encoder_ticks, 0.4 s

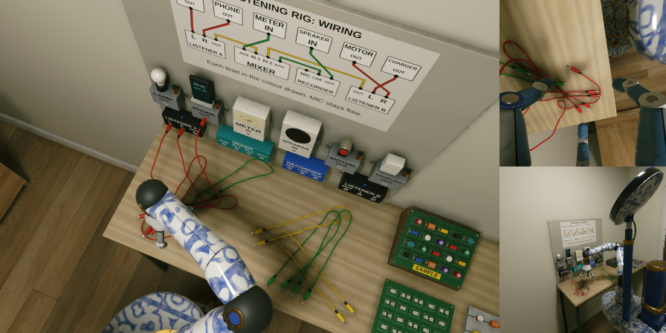R joints 50 47 101 118 134 -77 113, 386 135 145, -1 3 -100, -71 71 3, 100, tips 0 -58 147, 50 29 147, -50 29 147. Torso joints 461. Base. Camera 199 -172 1282, 35 13 -93, 38 -92 1
2612,2587,3197,3390,3571,1166,3337,100,0,-58,147,50,29,147,-50,29,147,461,0,0,2048

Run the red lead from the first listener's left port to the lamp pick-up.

2613,2603,3197,3384,3576,1165,3329,100,0,-58,147,50,29,147,-50,29,147,461,0,0,2048
